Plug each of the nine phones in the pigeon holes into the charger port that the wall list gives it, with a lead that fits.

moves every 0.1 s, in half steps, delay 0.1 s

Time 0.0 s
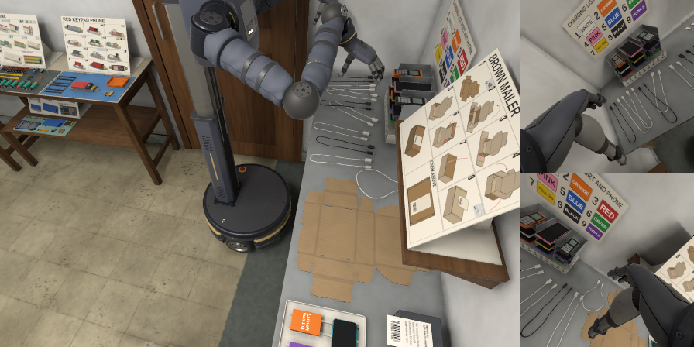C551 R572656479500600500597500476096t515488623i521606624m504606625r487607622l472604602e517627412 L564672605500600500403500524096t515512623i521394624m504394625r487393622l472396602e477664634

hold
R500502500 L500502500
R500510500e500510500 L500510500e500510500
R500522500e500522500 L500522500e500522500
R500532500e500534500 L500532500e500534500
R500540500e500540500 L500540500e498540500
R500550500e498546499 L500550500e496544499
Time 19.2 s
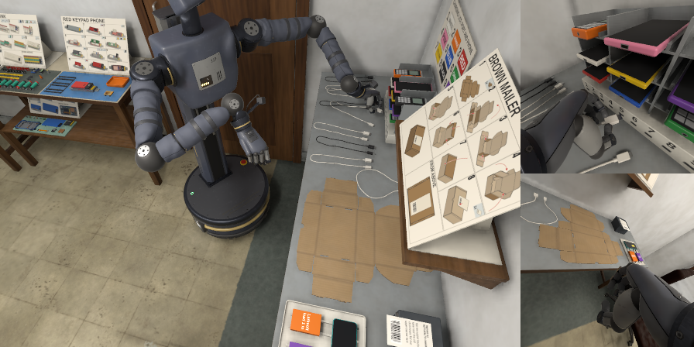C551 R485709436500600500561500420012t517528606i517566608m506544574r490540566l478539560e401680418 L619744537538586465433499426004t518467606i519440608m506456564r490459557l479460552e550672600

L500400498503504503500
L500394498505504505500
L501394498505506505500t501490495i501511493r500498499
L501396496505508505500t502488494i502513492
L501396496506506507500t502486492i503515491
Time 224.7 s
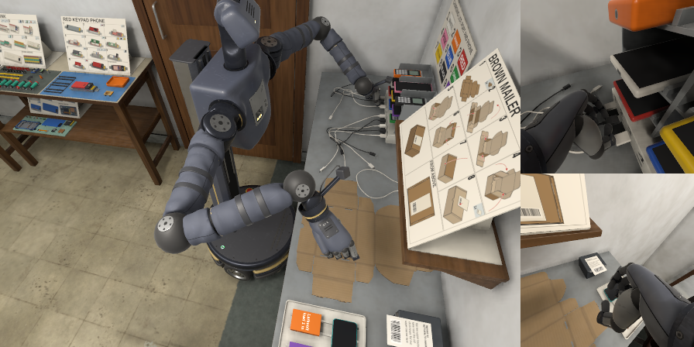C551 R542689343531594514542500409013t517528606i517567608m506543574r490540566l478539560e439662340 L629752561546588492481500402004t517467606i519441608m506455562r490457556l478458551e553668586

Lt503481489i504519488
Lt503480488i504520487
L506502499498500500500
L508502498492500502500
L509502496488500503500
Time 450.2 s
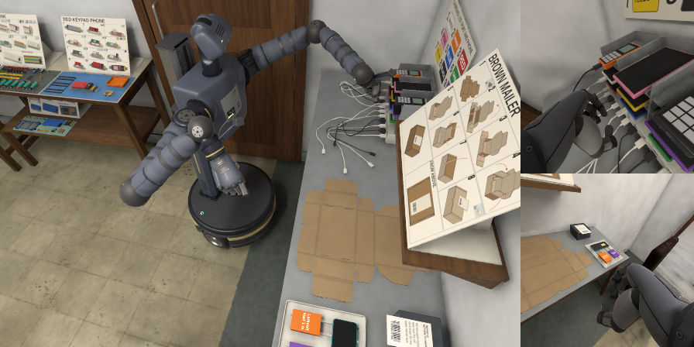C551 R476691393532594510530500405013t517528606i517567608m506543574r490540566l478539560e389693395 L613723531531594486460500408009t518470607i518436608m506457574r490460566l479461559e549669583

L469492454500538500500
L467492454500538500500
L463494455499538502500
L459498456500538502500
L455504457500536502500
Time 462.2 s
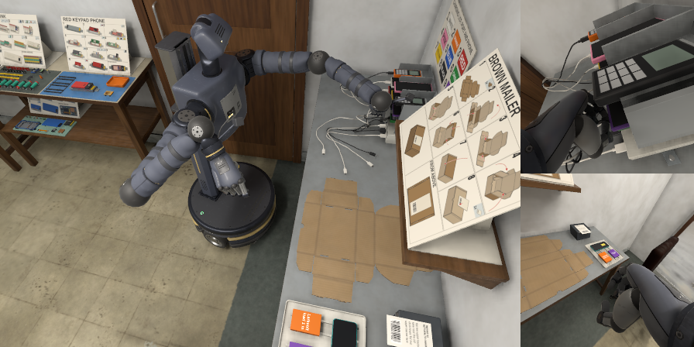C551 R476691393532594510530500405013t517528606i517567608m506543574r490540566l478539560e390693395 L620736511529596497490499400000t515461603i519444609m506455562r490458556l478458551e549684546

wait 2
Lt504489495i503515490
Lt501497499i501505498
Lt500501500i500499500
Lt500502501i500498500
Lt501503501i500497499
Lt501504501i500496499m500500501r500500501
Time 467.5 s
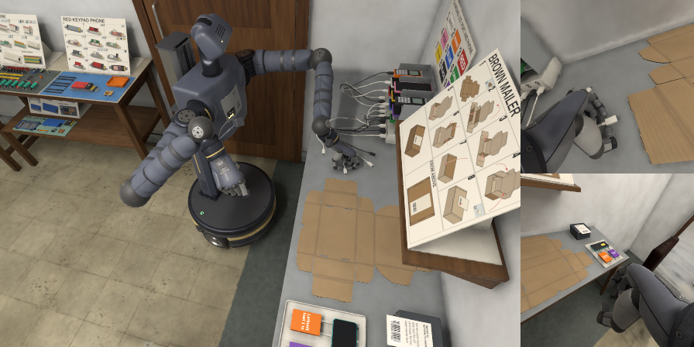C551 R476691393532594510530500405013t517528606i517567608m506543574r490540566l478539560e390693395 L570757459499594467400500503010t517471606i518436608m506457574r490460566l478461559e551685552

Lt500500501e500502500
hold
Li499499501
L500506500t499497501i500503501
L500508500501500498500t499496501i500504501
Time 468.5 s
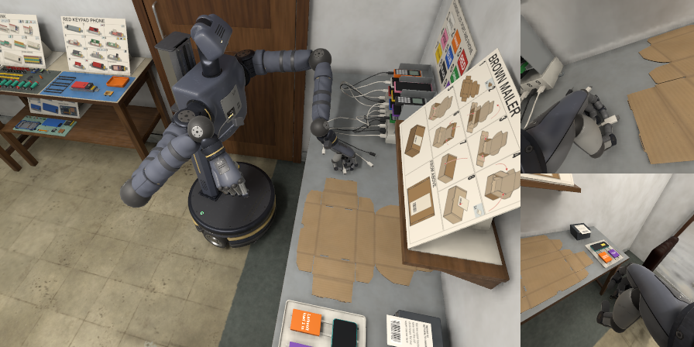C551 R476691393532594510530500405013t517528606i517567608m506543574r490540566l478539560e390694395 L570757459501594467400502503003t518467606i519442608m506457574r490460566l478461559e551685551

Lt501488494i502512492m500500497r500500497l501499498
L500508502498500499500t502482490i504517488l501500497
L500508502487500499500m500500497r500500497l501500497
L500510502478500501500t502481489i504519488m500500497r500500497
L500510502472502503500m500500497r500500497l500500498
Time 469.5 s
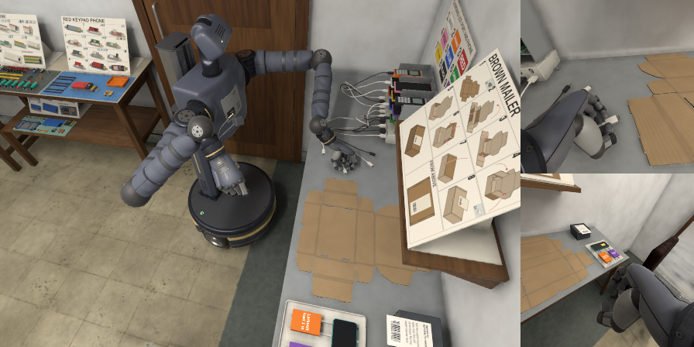C551 R476691393532594510530500405013t517528606i517567608m506543574r490540566l478539560e390694395 L570757459501582443400503502002t519466606i519443608m507456566r490460558l479460553e553691561

L501468498513500503500t500482489i503517488m500499498r500499499
L500462500515500503500t500487492i502513491m500499498r500499498l500499498
L500464502515500501500t500491495i502509494m500499498
L500470500513500501500i500509494r499499499l500499499
L500484500r499498500
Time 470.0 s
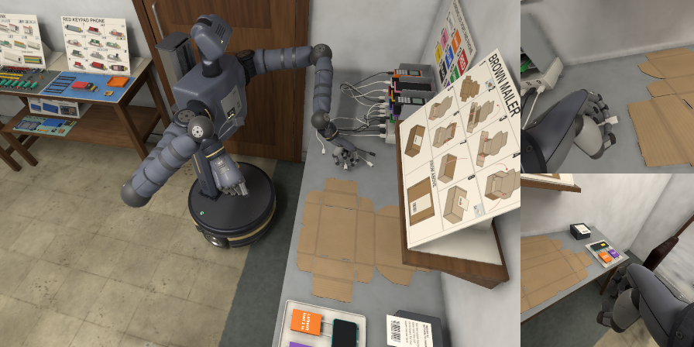C551 R476691393532594510530500405013t517528606i517567608m506543574r490540566l478539560e390694395 L570749459499589454400500502002t518465606i521443608m507455562r490458556l478459551e552684559

Lt501492496
hold
hold
L501480522502490500500
L501458547502480500500
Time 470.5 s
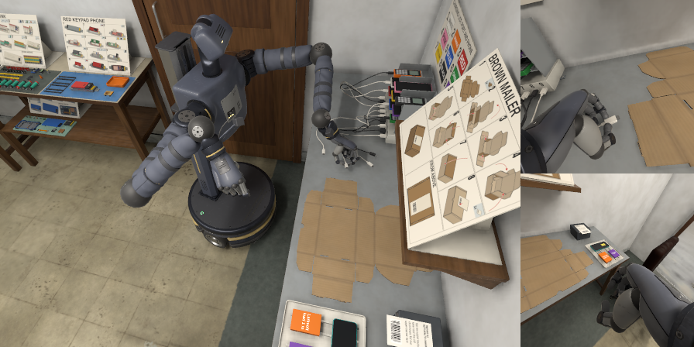C551 R476691393532594510530500405013t517528606i517567608m506543574r490540566l478539560e390694395 L570748460499590456400500501002t517466606i518442608m507455562r490457556l478458550e552682558

L501440566502472500500t501491495i502511494m500500501
L502436578502466501500t502489494i503512492
L505436581504464501500t502487493i503514491e490450545
L507440581504464501500t502485492i504516490
L511448580504464501500t502483490i503517488
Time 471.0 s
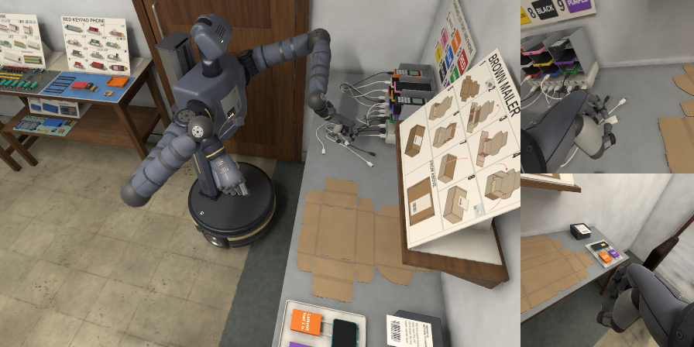C551 R476691393532594510530500405013t517528606i517567608m506543574r490540566l478539560e390694395 L572732479511591460404500473002t518466606i519443608m507455563r490457556l478458550e550672568

L517458580504464501500t502481489i504519487
L525468578502462501500
L531478577503462503500
L532482577505464503500
L535484578504464501500
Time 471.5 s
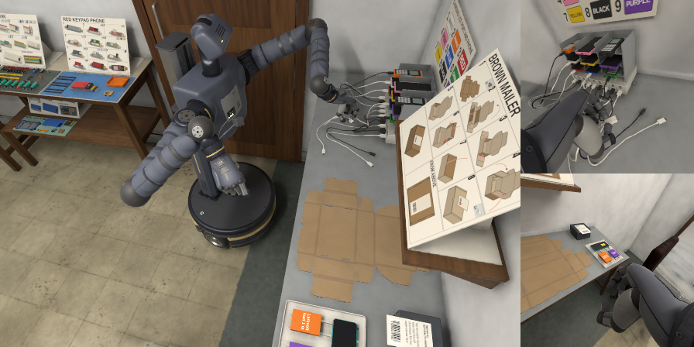C551 R476691393532594510530500405013t517528606i517567608m506543574r490540566l478539560e390693395 L578723500522592468418499443002t518466606i518443609m507455563r490457556l478458550e548666579

L535486578502462501500t502483490i504517488
L536488576503462503500t502487493i503514491m500500499r500500499e492494529
L540490573505464503500t501489495i502511493
L545490569504464501500t501491496i502510494
L554496565506464501500
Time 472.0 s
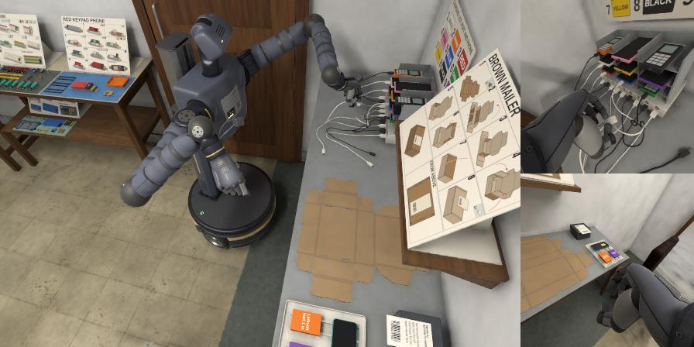C551 R476691393532594510530500405013t517528606i517567608m506543574r490540566l478539560e390693395 L589719521530593479442500418002t518466606i518443609m507455562r490457555l478458550e546665588

L564502561509464502500
L574510554509464502500
L579512547508466500500t501489494i502511493
L580514533508474500500t501490495
L578514518506482501500t501488494i502512492
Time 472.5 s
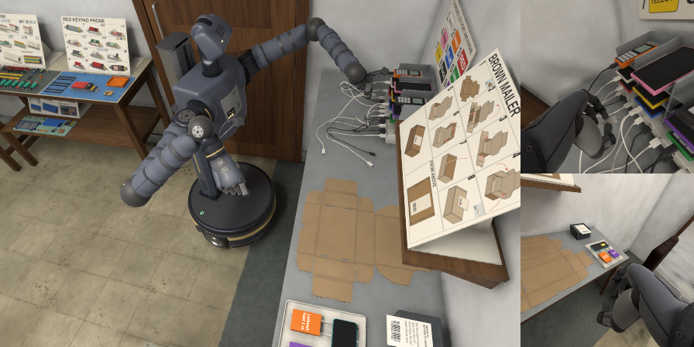C551 R476691393532594510530500405013t517528606i517567608m506543574r490540566l478539560e390693395 L608721536532595496471505404002t518466606i518443609m507455562r490457555l478458550e548668585

L567516505504490499500t501486493i503514491m500500501
L550514494t502485491i503516489
L527506494t502483490i500517488
Lt503484490i502516488
Lt503485492i502515490m500500499
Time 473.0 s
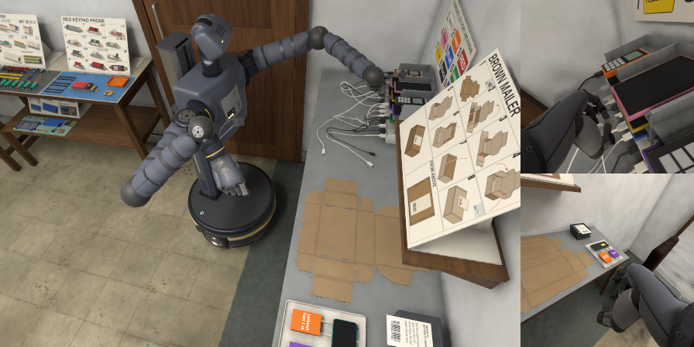C551 R476691393532594510530500405013t517528606i517567608m506543574r490540566l478539560e390693395 L621724537532595500478508403002t517466606i519443609m507455563r490457555l478458550e550673575

L500500500t502490495i501511493
Lt502492495i501509494
L504500501
L511500502
L513500501
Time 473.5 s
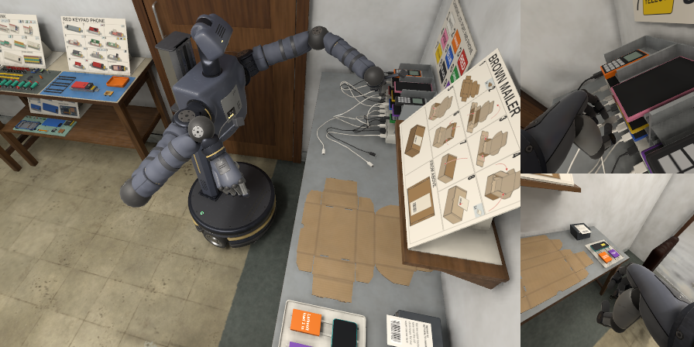C551 R476691393532594510530500405013t517528606i517567608m506543574r490540566l478539560e390693395 L622724537532595500477508403002t518466606i518443608m507455562r490457555l478458550e550673575

L510500500
L506500499
L506500499
L508500498500500500500t501489494i502511493m500500501
L510502498t502487493i503513492
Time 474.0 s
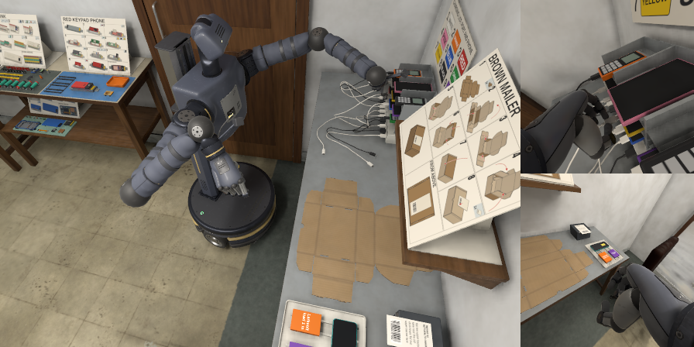C551 R476691393532594510530500405013t517528606i517567608m506543574r490540566l478539560e390693395 L624724537532595500477508403002t518466606i518443608m507455562r490457555l478458550e551673574

Lt502485492i503515490
Lt503484491i504516489
Lt503482490i504518488
Lt503481489i504519487
hold
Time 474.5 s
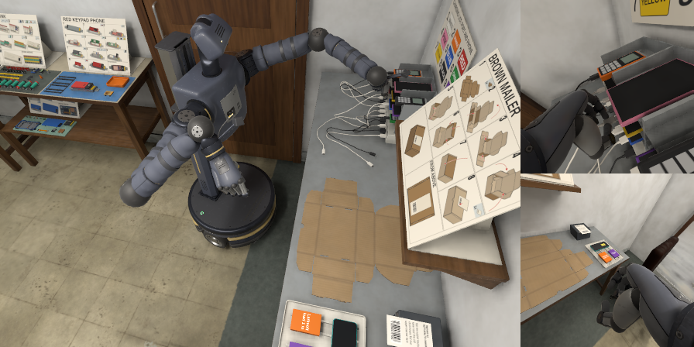C551 R476691393532594510530500405013t517528606i517567608m506543574r490540566l478539560e390693395 L624724537532595500477508403002t517466606i518443608m507455563r490457555l478458550e551674573

Lt504478486i505521484
L507502496
L509502496
L512500497
L514502497
L515502494
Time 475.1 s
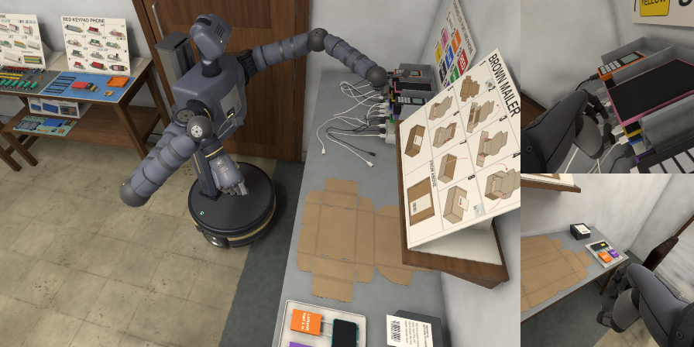C551 R476691393532594510530500405013t517528606i517567608m506543574r490540566l478539560e390693395 L624724537532595500478508403002t517466606i518442608m507455563r490457555l478458550e551674572

L515504492
L515502492
hold
hold
hold
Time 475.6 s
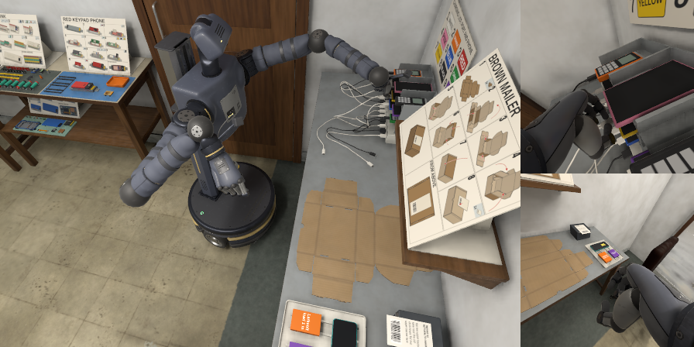C551 R476691393532594510530500405013t517528606i517567608m506543574r490540566l478539560e390693395 L626724536532595500478508403002t517466607i518443608m507455563r490457555l478458550e551674571

L507502496
hold
L503502497
L496502499t504479486i505520486
L488502503
L482500504t503481488i504517488
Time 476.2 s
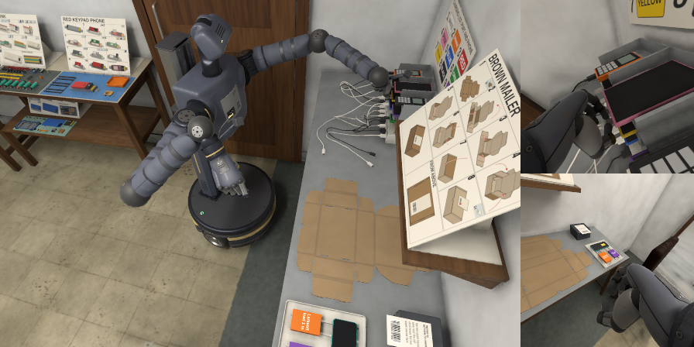C551 R476691393532594510530500405013t517528606i517567608m506543574r490540566l478539560e390693395 L625724536532595500477508403002t518466607i518443608m507455563r490457555l478458550e551674571

L485498506t502486491i503513491m500499499
R500500502 L493498504t501490494i502509495m500499498r500499499
Lm500500499
hold
Lt501491495r500501500
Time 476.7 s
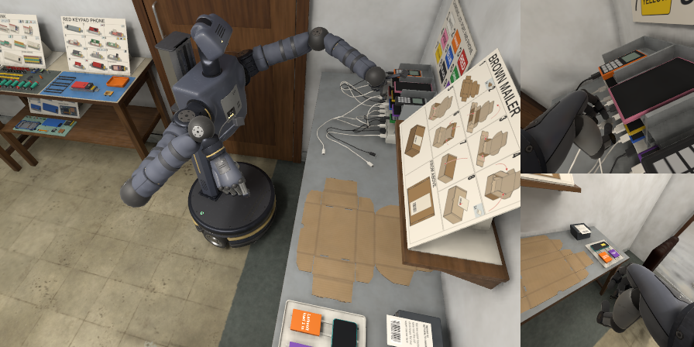C551 R476691393532594510530500405013t517528606i517567608m506543574r490540566l478539560e390693395 L623724537532595500477508403003t518466606i519443608m507454561r490456555l478458550e551673574

L500500500
R498498500 L501500498500502502500
L503500497500504502500
L503498497500504500500
L504498499500504500500
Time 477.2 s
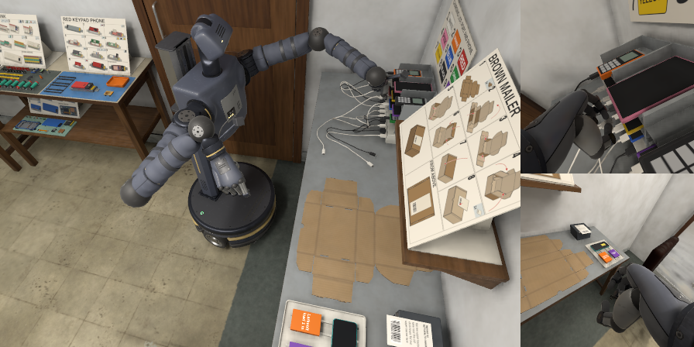C551 R476691393532594510530500405013t517528606i517567608m506543574r490540566l478539560e390693395 L623724537531595500476508403002t518466606i519443608m507455562r490457555l478458550e551673574

L504498499500504502500
L504498499502506501500
L503498497
L504498499500504502500
L504498499500504502500
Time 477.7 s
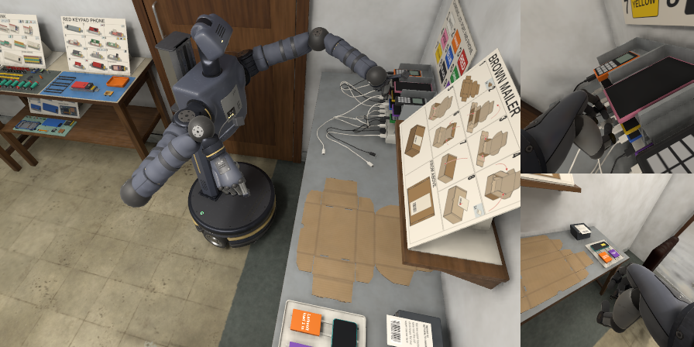C551 R476691393532594510530500405013t517528606i517567608m506543574r490540566l478539560e390693395 L624724536531595499472509404002t518466606i519443608m507455562r490457555l478458550e551673574

R500500500
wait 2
L500500500
L502500501
L504500501
L504500499
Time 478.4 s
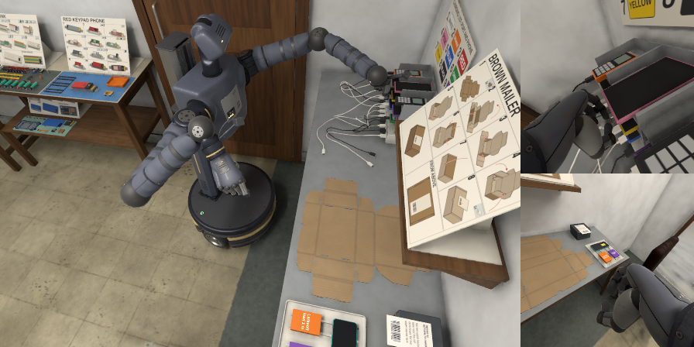C551 R476691393532594510530500405013t517528606i517567608m506543574r490540566l478539560e390693395 L625724536530595499470509405002t518466606i519443608m507455562r490457555l478458550e551673573

L504500499
L506500499
L506500499t502489494i501510494m500500501
L506500499t503487492i502512492
L506500499t503485491i503514491
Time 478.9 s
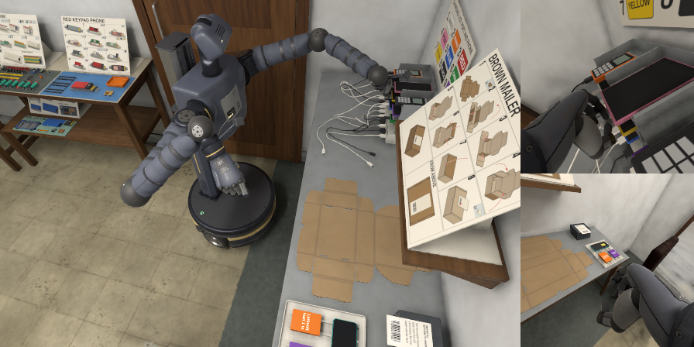C551 R476691393532594510530500405013t517528606i517567608m506543574r490540566l478539560e390693395 L626724536530595499470509405002t517466606i518443608m507455562r490457555l478458550e551674572

Lt503483490i504516490
Lt503481488i504517488
Li504518488
Lt503479486i505520486
L506500501t503478485i505521485
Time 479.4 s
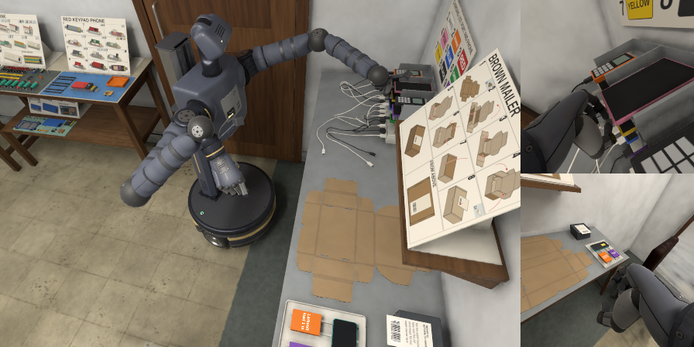C551 R476691393532594510530500405013t517528606i517567608m506543574r490540566l478539560e390693395 L626724536530595499470509405002t518466606i518443609m507455563r490457555l478458550e551674572

Lt503477485
Li505521484
L506502499
hold
L508502498
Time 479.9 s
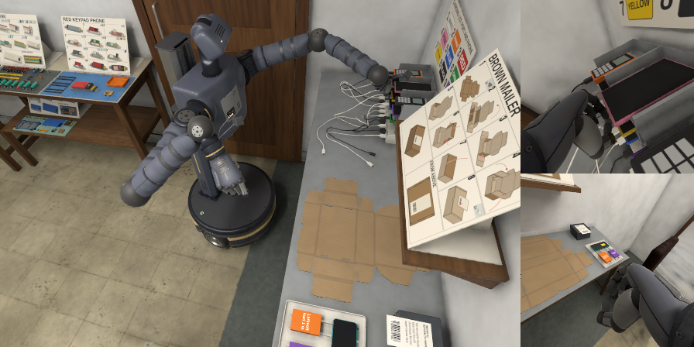C551 R476691393532594510530500405013t517528606i517567608m506543574r490540566l478539560e390693395 L626724536530595499470509405002t517465606i518442609m507455563r490457555l478458550e551674572

hold
L507502496
L507502496
hold
hold
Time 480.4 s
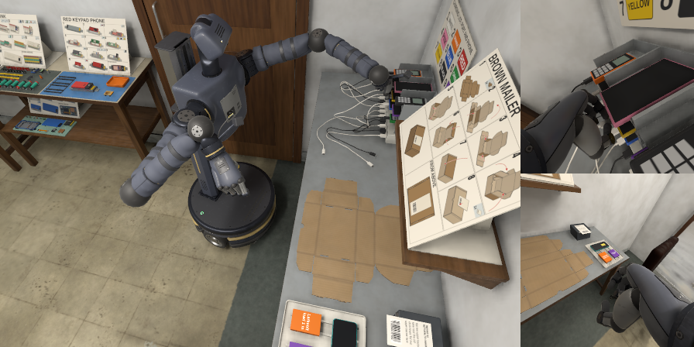C551 R476691393532594510530500405013t517528606i517567608m506543574r490540566l478539560e390693395 L626723536530595499470509405002t517465606i518442609m507455563r490457555l478458550e551674572

L507502494
hold
L506502492
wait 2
L509502494
hold
L508502492
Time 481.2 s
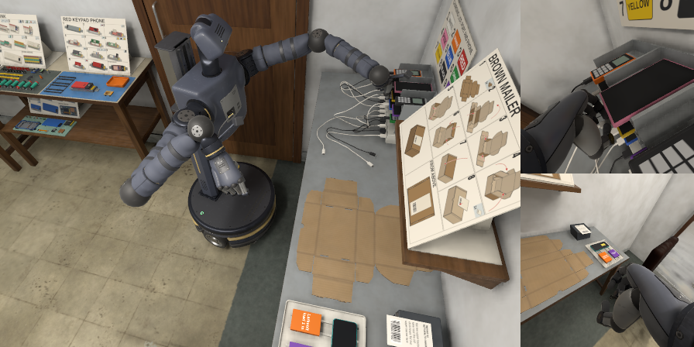C551 R476691393532594510530500405013t517528606i517567608m506543574r490540566l478539560e390693395 L627723536530595499471509405002t516465606i518442609m507455563r490457555l478458550e551674571

hold
hold
hold
L505504495t507480486i505521484
L503504495t507482488i505519486
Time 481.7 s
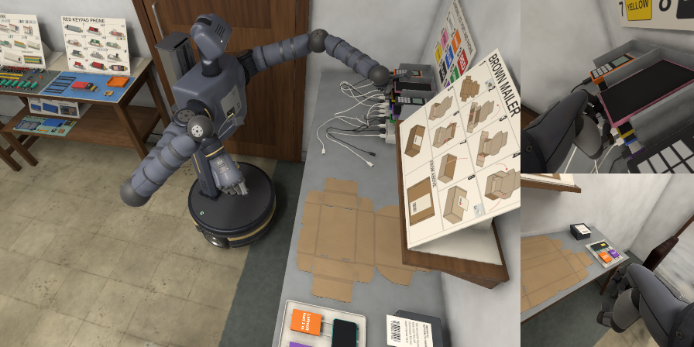C551 R476691393532594510530500405013t517528606i517567608m506543574r490540566l478539560e390693395 L627723536530595499471509405001t515465606i518442609m507455563r490457555l478458550e551674571

L501502496t506483490i504518488
L498502499t506484490i504517488
L494502499t503485491i503516489
L488500503i503515490
L477496507t501486492i503514491
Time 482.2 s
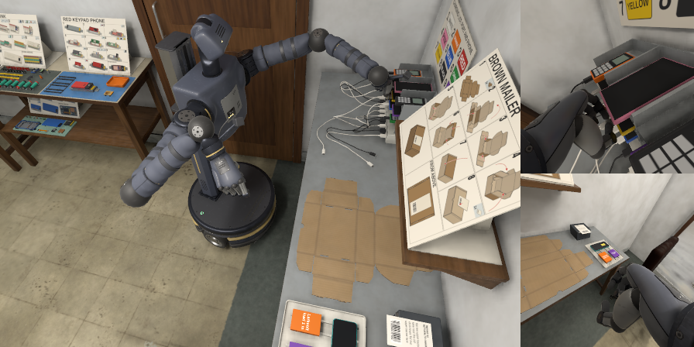C551 R476691393532594510530500405013t517528606i517567608m506543574r490540566l478539560e390693395 L626724535530595499470509405002t520466606i519443609m507455563r490457555l478458550e551674572

R500500500 L471492509t501489494i501511493
L481494507t500494496i500506496
L493498504
hold
Lt500494497i501506497
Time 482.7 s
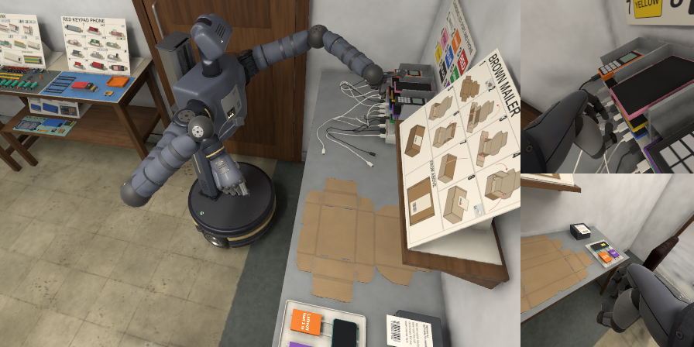C551 R476691393532594510530500405013t517528606i517567608m506543574r490540566l478539560e390693395 L621723537530595499470509405002t520466606i518443608m507455563r490457555l478458550e550672577

L500500500
hold
L499500496
hold
hold
hold
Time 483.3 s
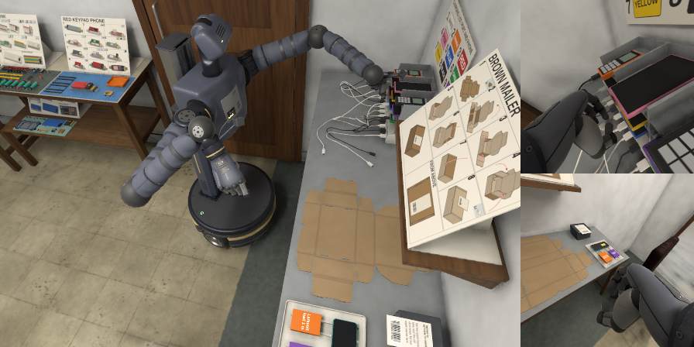C551 R476691393532594510530500405013t517528606i517567608m506543574r490540566l478539560e390693395 L621723537530595499470509405002t520466606i518443608m507455563r490457555l478458550e550672576

L474492502500502500500
L446484505498504499500e490476537
L429482496496510499500
L422488483494516499500t499492496i501507496
L421494469492522502500t500491495i502508495
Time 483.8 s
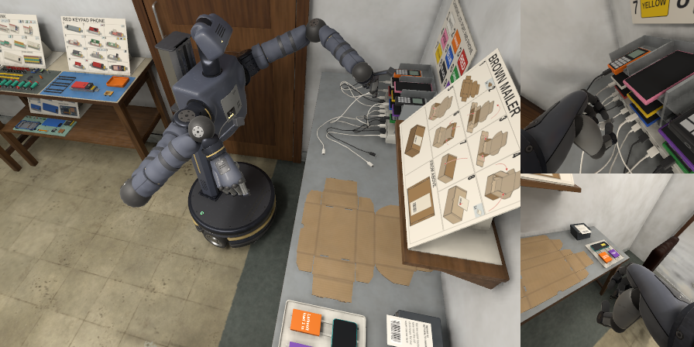C551 R476691393532594510530500405013t517528606i517567608m506543574r490540566l478539560e390693395 L609720536531595496465507407002t520466606i518443608m507455563r490457555l478458550e548668583

R500500500 L425498460492526502500t500489494i502510494
L429502453492528502500t500488493i502511493
L435506450494530501500t500487493i502512493
L445512449496530501500t500486492i503513492
L455514447496530501500t500488493i502511493
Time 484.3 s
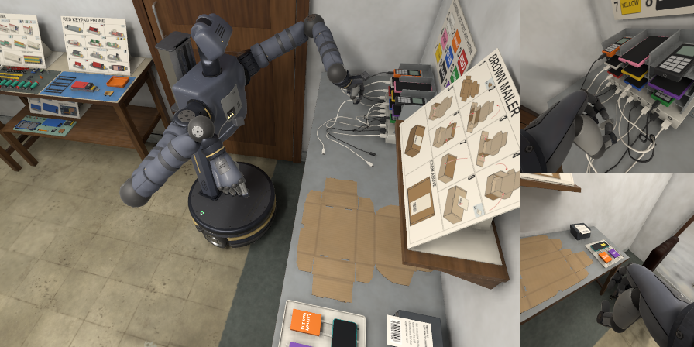C551 R476691393532594510530500405013t517528606i517567608m506543574r490540566l478539560e390693395 L590720524528594482443502418002t519466606i519443608m507455563r490457555l478458550e546666589

L462518445499532502500t500492496i501507496
L469518446500532502500t499494497i501506497e504498481
L471520445500532500500e503498479
L471520445498530500500
L471522445498530500500
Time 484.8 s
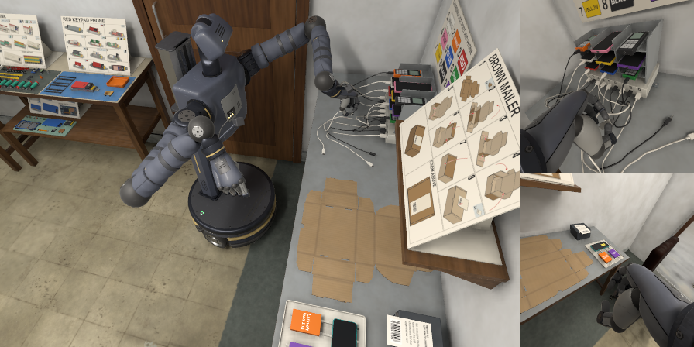C551 R476691393532594510530500405013t517528606i517567608m506543574r490540566l478539560e390693395 L580726509521594475422501438002t518466606i518443608m507455563r490457555l478458550e547666585

L473520445500532500500
L475520444500532500500
L476522444500530500500
L479526445500530500500t500493496i501507496
L483530446500530500500t500494497i501506497
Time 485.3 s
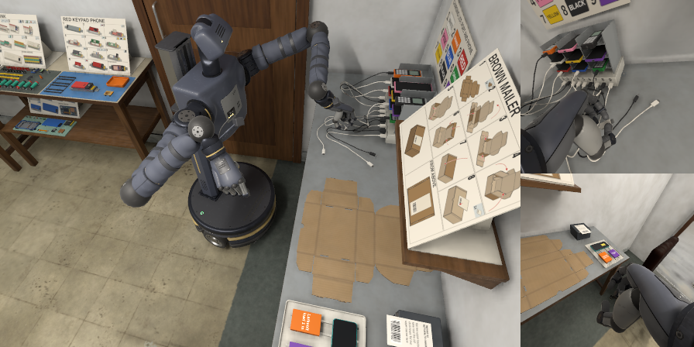C551 R476691393532594510530500405013t517528606i517567608m506543574r490540566l478539560e390693395 L573731493513595470407501463002t518466606i518443608m507455563r490457555l478458550e549669578

L486534448498530500500t500493496i501507496
L490536449498528500500
L492536448500528500500t501492495i502508495
L492538448500528500500t501490494i502509494e505518470
L494540450498526500500t501489494i502511494e503518470
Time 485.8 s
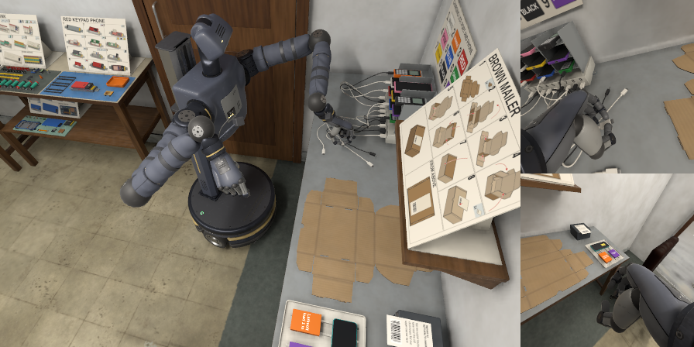C551 R476691393532594510530500405013t517528606i517567608m506543574r490540566l478539560e390693395 L569741479504595468401500489002t518466606i519443608m507455563r490457555l478458550e551674570

L495544454498524500500t501488493i502512493
L496544466500516498500t501486492i503513492
L498542476500508498500
L499540486t501488493i502512493
L500532492498502500500t501492496i502508496
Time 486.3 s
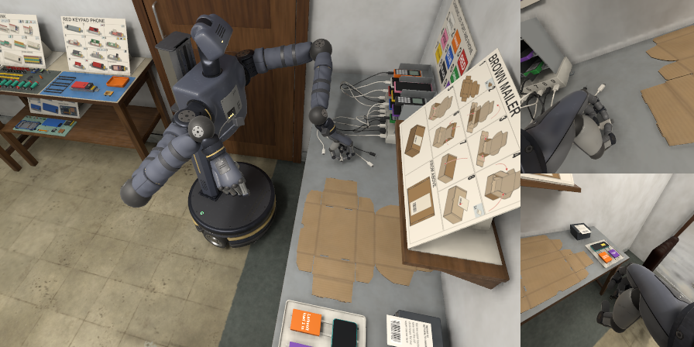C551 R476691393532594510530500405013t517528606i517567608m506543574r490540566l478539560e390694395 L568753469499595468400500505002t518466606i518443609m507455563r490457555l478458550e552680562

L499520496t500494497i501506497
Li501506496
Lt500493496i501507496
Lt500494497i501506497
Lt500495498i501505498
Lt500498499i500502499
Lt500501500i500499500
Lt500502500i500498500
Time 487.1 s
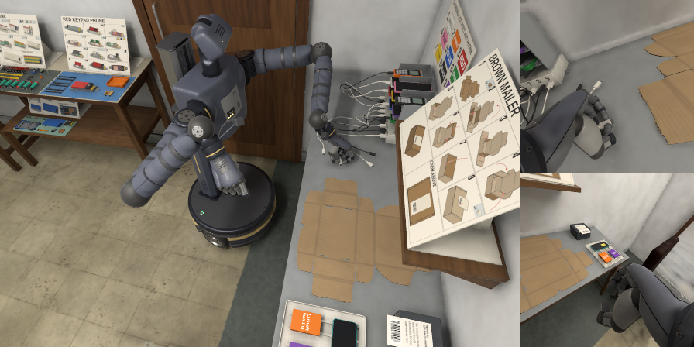C551 R476691393532594510530500405013t517528606i517567608m506543574r490540566l478539560e390694395 L568756468499594467400500505002t518466606i518443608m507455563r490457555l478458550e552683561

Lt500504500i499496500
Lt500505500i499495500
Lt500503500i499494499m500501505r500502504l501502502
Lm500502507r500501504l501502505
Lm500502507r500502507
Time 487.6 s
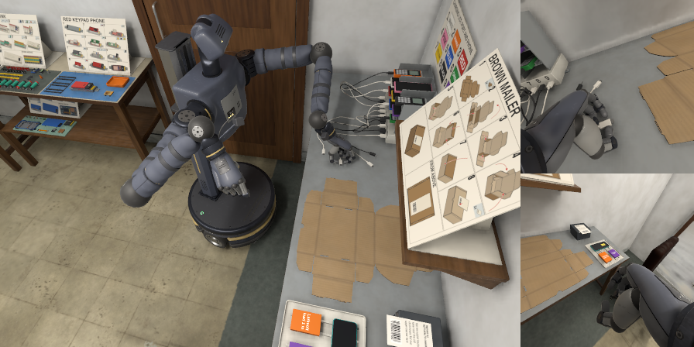C551 R476691393532594510530500405013t517528606i517567608m506543574r490540566l478539560e390694395 L568756468498594467400500505010t518471606i518436608m507456565r490458557l478459551e552683561

Lm500500506r500501504l500501506
L500500502m500500505r500500502
L500500510500496500500i500501500r500500502l500500504
L500502516500494500500r500501503
L500508516
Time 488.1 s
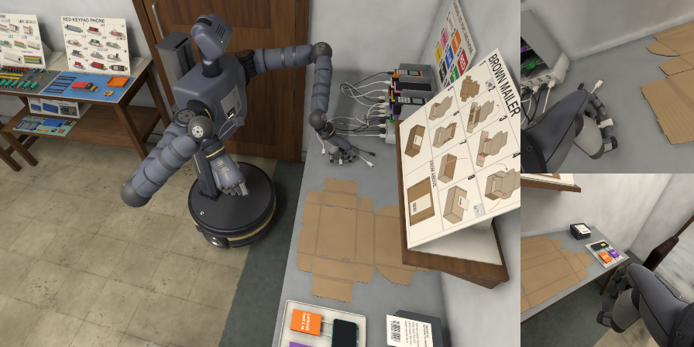C551 R476691393532594510530500405013t517528606i517567608m506543574r490540566l478539560e390694395 L568756470499594467400500503010t518471606i517435608m507457574r490459563l478461559e552683562

L501512512500498500500r500500502
L501510506
L500506502502498500500
L500506502t499500501
hold
